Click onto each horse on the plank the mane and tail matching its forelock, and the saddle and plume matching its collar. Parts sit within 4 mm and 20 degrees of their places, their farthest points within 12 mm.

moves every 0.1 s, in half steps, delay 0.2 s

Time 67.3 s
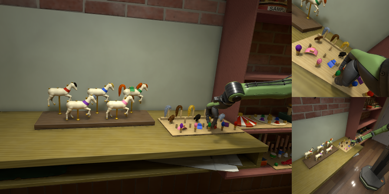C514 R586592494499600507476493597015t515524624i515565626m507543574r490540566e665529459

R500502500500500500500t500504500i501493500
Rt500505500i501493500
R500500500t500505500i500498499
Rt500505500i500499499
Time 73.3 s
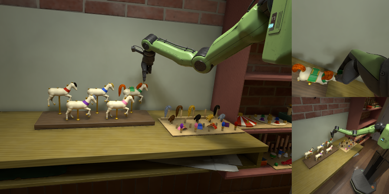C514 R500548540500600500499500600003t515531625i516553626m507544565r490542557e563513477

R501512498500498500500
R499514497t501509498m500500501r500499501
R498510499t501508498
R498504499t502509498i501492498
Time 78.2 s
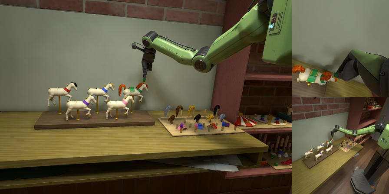C514 R500543540500600501499499600000t513538625i518548625m507543569r490541561e564513478

Rt503512496i501493497m500501500r500500501
R500496500m500501499r500500499
R503478499501500498500t502502499i500501500m499500500r500499500
R511460493504500498500t502484501i498520502m500499504r500499503
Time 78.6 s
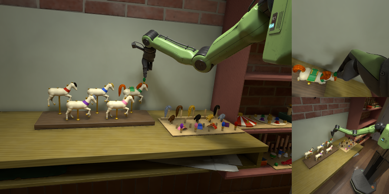C514 R501542539500600501499499600000t513540624i517549625m507544569r490541561e563513478

R536466475511502497500t503476501i498527501m500500505r500499505
R559486458518502497500t502473500i499528500m500500505
R575500447524500495500t500483499i499518499r500500502
R582506444525496496500i500509499r500500501
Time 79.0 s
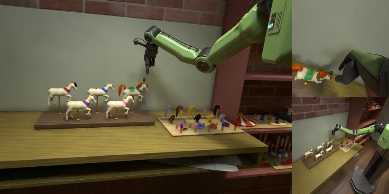C514 R505537536502600506500494600019t515523625i515570626m507544573r490540564e567513479

R585508439526492495500
R590510434526488492500
R591514433522484490500
R588524438516484489500
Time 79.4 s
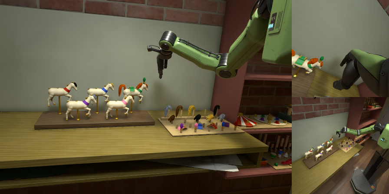C514 R523537525504597525495475597037t515511624i515583625m506543574r490540566e590518481

R564554454503484490500
R537588473492486493500
R518610490485488498500
R506614497480490502500
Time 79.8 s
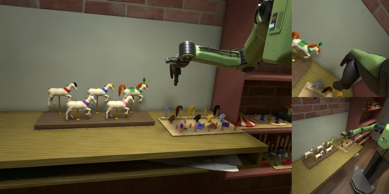C514 R538543515507593535484466593038t515511624i515583625m506543574r490540566e612511485

R505614499481490505500
R506606497482492508500
R506584497485496510500
R502556497490498508500
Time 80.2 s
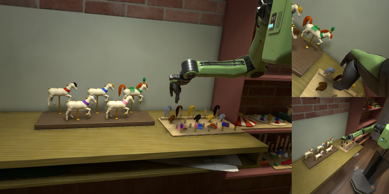C514 R541569513503597522476479595038t515511624i515583625m506543574r490540566e619516480

R500530500495498504500
R500512500
R500504500
R501502498500500500500
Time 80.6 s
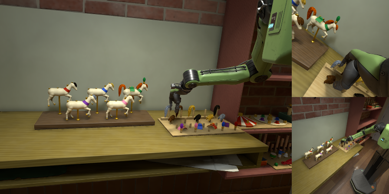C514 R541579513498599516475484596038t515511624i515583625m506543574r490540566e621520475

hold
hold
hold
R500518500496502500500t500506500i500495500
R500538500493506500500
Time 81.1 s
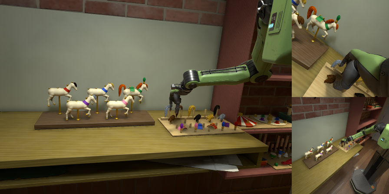C514 R541580513498599515475485596038t515511624i515583625m506543574r490540566e621520475

R500552500491504499500i500495500
R500550500493500500500t500504500i500495500
R503538499496500500500t500503500i500495500
R503524499497500501500t500503500i500495500
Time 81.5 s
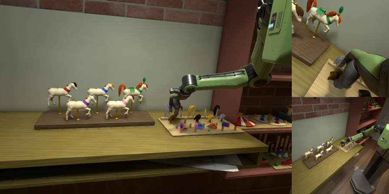C514 R541588512499599511477489597029t515516624i515578625m506543574r490540566e620524472

R500510500t500503500i500495500
Rt500504500i500495500
R500500500500500500500t500504500i500495500
Rt500504500i500495500
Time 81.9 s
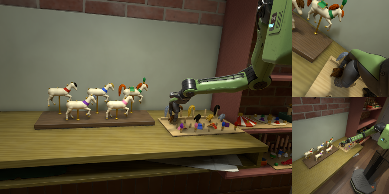C514 R541592512499600508477492597023t515520624i515572625m506543574r490540566e619527469

Rt500504500i500495500
Rt500504500i500495500
Rt500504500i499500500
Rt500501500i500497499
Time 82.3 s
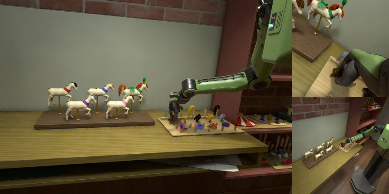C514 R541592512499600508477492597016t515525624i515567626m506543574r490540566e619527469

R498498499t501506499i501492498m500500498r500500499
R498492499t501510497i502486496m500500497r500500497
R498482499503500499500t501512497m500500497
R501474498504500500500t501513497i502487497m500500497r500500497
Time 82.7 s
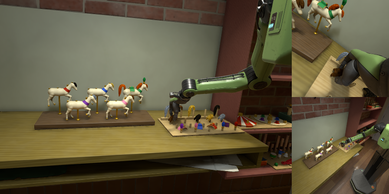C514 R541592512499600508477492597014t515526624i515566625m506544573r490540565e619527469

R500468500504500500500m500500497r500500497
R496450500507502500500m500500497
R490432501510504499500m500500497r500500497
R478420506511506497500
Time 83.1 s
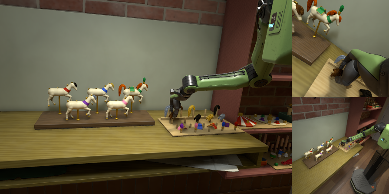C514 R541586512499599511477489597012t515527624i516564625m506544570r490540561e620524471

R468416511512506495500m500500497r500501497
R461416514509508496500
R462420517508510498500m500500497r500501498
R469436514505508499500
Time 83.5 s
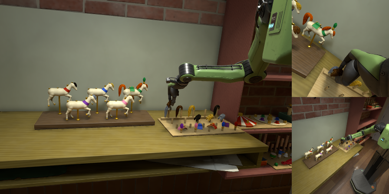C514 R536569514501598520480481596012t515527624i516563625m506544566r490541558e617521476

R481454509503506499500m500501498r500501499
R491476504
hold
Rr499501499
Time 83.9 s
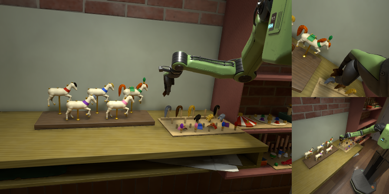C514 R531557517503597523486478597012t515527624i516563625m507544564r490542556e608521478

hold
B500500501
B503500511
B507500528
R496500500 B512500546
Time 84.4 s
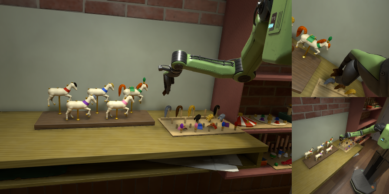C514 R530557517503597523486478596012t515527624i516563625m507545563r489543555e607521478

B514501556
B515501555
B512501545
B507500527
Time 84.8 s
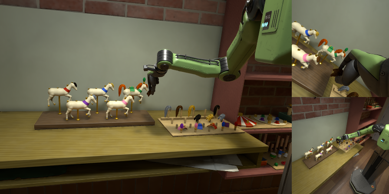C514 R510557508500597523475478594012t515527624i516563625m507545563r489543555e591521479

hold
R507498501
hold
hold
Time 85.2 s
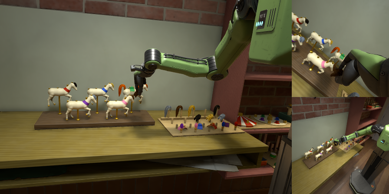C514 R494557500499597523466478592012t515527624i516563625m507545563r489543555e577521478

hold
hold
hold
hold
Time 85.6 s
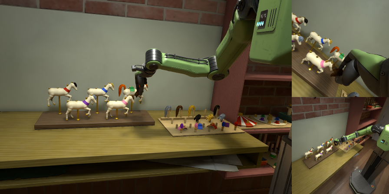C514 R495557500499597523467478592012t515527624i516563625m507545563r489543555e578521478

R486492506499504501500
R470484516497508500500
R449486527493512502500
R435494533489514501500
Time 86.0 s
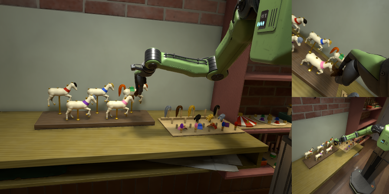C514 R493556501498597522468478592012t515527624i516563625m507545563r489543555e577521478

R435506533487512502500
R446516530487508502500
R470524518
R490526508496500502500
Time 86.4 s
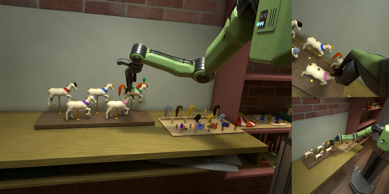C514 R480556507499599514477486596012t515527624i516563625m507545563r489543555e562524473

R501526501499498501500
R503522500
R501518499499498501500
R500514500
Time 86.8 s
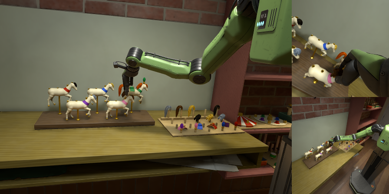C514 R478561509499599511477489597013t515527624i516564626m507545563r489543555e558525470

R500514500
R500514500500498500500
R501514499500498500500
R501512499500498500500
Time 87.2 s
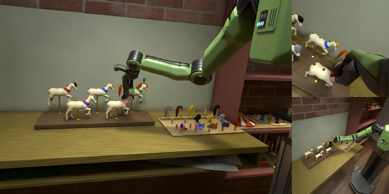C514 R478565509498599510476490597014t515526624i516565626m507545563r489543555e559526470

hold
R499502499
hold
hold
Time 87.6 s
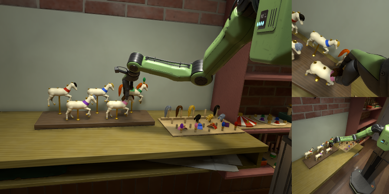C514 R478566509498599510475490596014t515526624i516565626m507545563r489543555e559526469

Rt501506498i500493498
Rt501500500i500499500
Rt500498500i500501500
Rt500497500i501502500
Rt500496500i500503500
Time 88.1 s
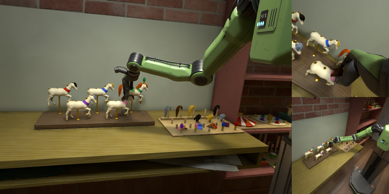C514 R478566509498599510475490596015t514525624i515567626m507545563r489543555e559526469

Rt500493500i500509499m500499503r500499503
Rt501495500i500507499m500499506r501498506
Rm500500506r501498508
Ri500501500m500500506
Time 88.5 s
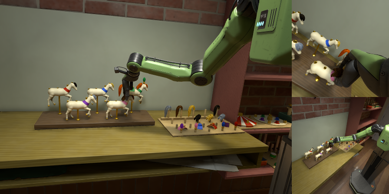C514 R478567509498599510475490596024t514520624i515573625m507544565r489542557e559526469

Rm500500505r500499504
R500492500i500499500
R501478499503502500500m500500502r500500502
R501474499
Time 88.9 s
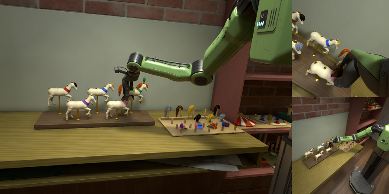C514 R478567509498599510475490596027t515518624i515576625m507544572r490540564e559526469

Rt500501500m500500501
R501496499
hold
hold
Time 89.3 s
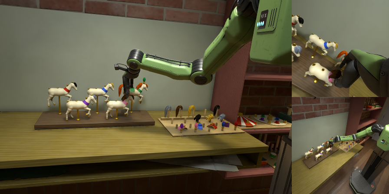C514 R478563509498599511476489596026t515519624i515575625m507544574r490540566e559525470

Rt500504500i500496500
hold
Rt500504500i500496500
Rt500504500i500496500
R500500500
Rt500503500i500496500
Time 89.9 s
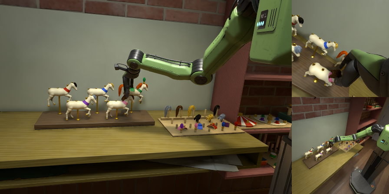C514 R478563509498599511476489596020t515522624i515571625m507544574r490540566e559525470

Rt500504500i500496500
hold
Rt500504500i500496500
Rt500504500i500496500
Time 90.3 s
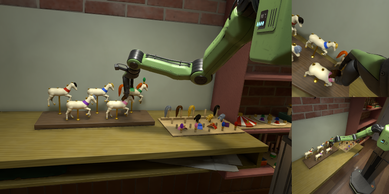C514 R478563509498599511476489596014t516526624i516567625m507544574r490540566e559525470

Ri500496500
Rt499501500i499501500
Rt500504499i500496499m500500499
Rt500506498i501493498m500500497r500500497
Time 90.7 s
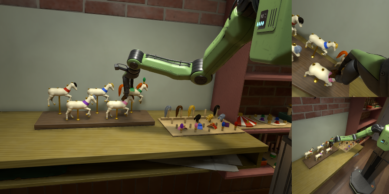C514 R478563509498599511476489596009t516530624i516563625m507544574r490540566e559525470

R500506503
R502518507t500506498i501493498m500500497r500500497
R502528510m500500497r500500497
R502536513499500499500t501508498i501496499m500500497
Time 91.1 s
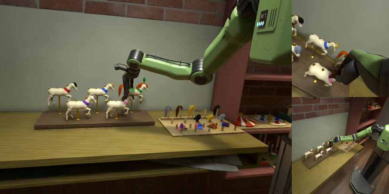C514 R478563509498599511476489596007t515531624i516562625m507544572r490540564e559525470

R504538514t501507499i501495499m500500497r500501497
R506538514t501508499
Rr500501499
Rr500500501
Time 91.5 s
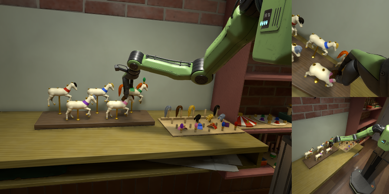C514 R478564509497599511475488596008t515530623i516561625m507544568r490541561e559525470

Rm500500501
R505526510
R504508501
R503500500500500497500
R503500500
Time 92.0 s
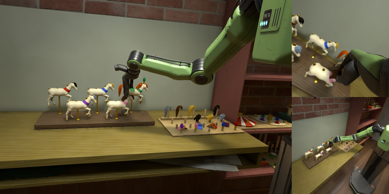C514 R478564509497599511475489596008t515530624i516561625m507544568r490541561e558526470

hold
hold
hold
Rt500503499i500497499
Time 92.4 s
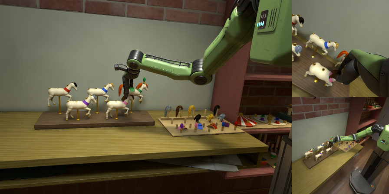C514 R478563509498599511475489596007t515531624i516562625m507544568r490541561e559526470

Rt499500500i499500500
Rt500498500i500501500
Rt500497500i500503500
Rt500496500i500504500
Rt500491500i500509500m500500501r500500501
Rt500488500i500512500m500499503r500499503
Rt500491500i500508500m500499504r500499504
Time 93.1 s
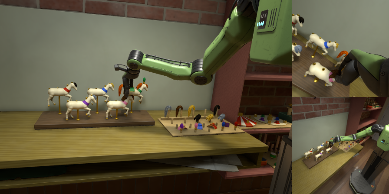C514 R478564509498599511475489596012t515528624i516565625m507544568r490541561e559526470

Rt500497500m499500504r500499504
hold
R499490499
R499472499503502500500m500500501
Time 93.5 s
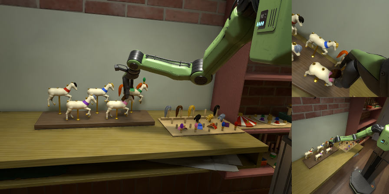C514 R478564509498599511475489596026t515518624i516575625m506543573r490540565e559526470

R500458500
R500456500504502498500
R500466500
hold
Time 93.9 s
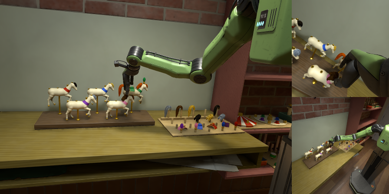C514 R478558509499599513476487596025t515519624i516575625m506543574r490540566e559524471

R501496499
hold
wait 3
B493500498
B482500494
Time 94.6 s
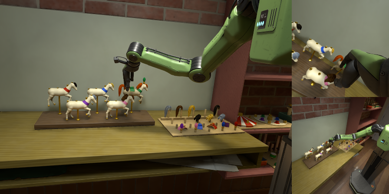C514 R478554509499599514476486596025t515519624i516575625m506543574r490540566e558523472

B468500488
B457501482
B447501479
R504498501 B440501478
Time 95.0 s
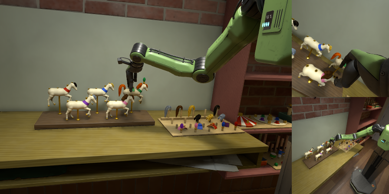C514 R485555510500599514477487596025t515519624i516575625m506543574r490540566e566523472

B436502478
B434502477
B436502480
B440501482
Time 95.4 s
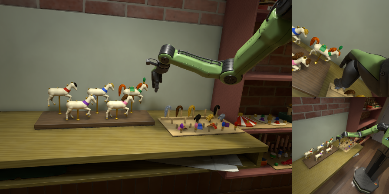C514 R514555515500599514483487598025t515519624i516575625m506543574r490540566e596523473

B448501483
B457501486
R496502499 B469501489
B481500495
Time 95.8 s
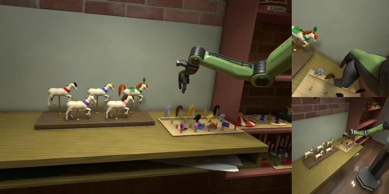C514 R554554518501599514489486598025t515519624i516575625m506543574r490540566e627523471

hold
hold
hold
hold
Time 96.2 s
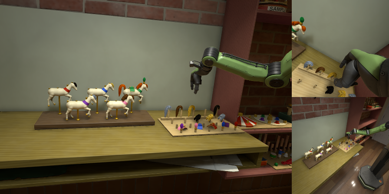C514 R566554519501599514491486599025t515519624i516575625m506543574r490540566e639523470

hold
R496510509498498499500
R485524519497494498500
R475542531495492497500
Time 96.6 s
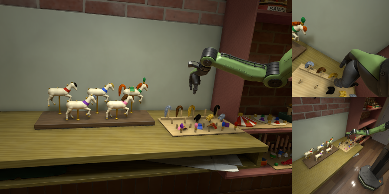C514 R565555519501599514491486599025t515519624i516575625m506543574r490540566e638523470

R471550541494490498500
R471550543496490499500
R475546538497490501500
R481534528499492502500
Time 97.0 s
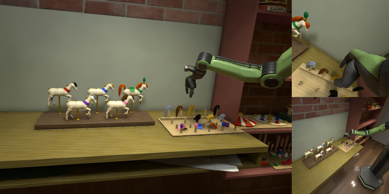C514 R561561524503599511487490599025t515519624i516575625m506543574r490540566e633523469

R488522518499494502500
R496510509
R499504504
hold
